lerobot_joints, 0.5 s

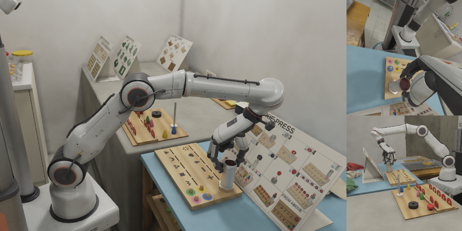R joints 36 34 61 -51 145 136, 507 -326 939, 12 -13 -99, -65 74 -17, 34, tips 4 40 173, 34 98 178, 9 94 177, -15 61 79, -31 59 72. Torso joints 356. Base. Camera -195 -792 1520, 60 67 -44, 76 -65 6
{"j1.pos": 36.1, "j2.pos": 33.8, "j3.pos": 61.3, "j4.pos": -51.1, "j5.pos": 144.5, "j6.pos": 136.2, "grip.pos": 25, "thumb_x.pos": 3.7, "thumb_y.pos": 40.4, "thumb_z.pos": 173.5, "index_x.pos": 34.4, "index_y.pos": 97.5, "index_z.pos": 177.9, "middle_x.pos": 8.6, "middle_y.pos": 94.0, "middle_z.pos": 176.7, "ring_x.pos": -14.6, "ring_y.pos": 61.0, "ring_z.pos": 79.1, "little_x.pos": -31.3, "little_y.pos": 59.4, "little_z.pos": 72.1, "t1.pos": 356.1, "forward.pos": 0.0, "left.pos": 0.0, "turn_left.pos": 0.0}

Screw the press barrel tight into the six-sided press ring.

{"j1.pos": 29.0, "j2.pos": 26.4, "j3.pos": 72.8, "j4.pos": -62.3, "j5.pos": 127.4, "j6.pos": 94.5, "grip.pos": 44, "thumb_x.pos": 19.8, "thumb_y.pos": 26.8, "thumb_z.pos": 176.6, "index_x.pos": 33.6, "index_y.pos": 106.3, "index_z.pos": 177.9, "middle_x.pos": 9.3, "middle_y.pos": 106.9, "middle_z.pos": 178.0, "ring_x.pos": -14.4, "ring_y.pos": 58.9, "ring_z.pos": 89.3, "little_x.pos": -30.4, "little_y.pos": 56.2, "little_z.pos": 81.3, "t1.pos": 356.1, "forward.pos": 0.2, "left.pos": 0.1, "turn_left.pos": 0.0}
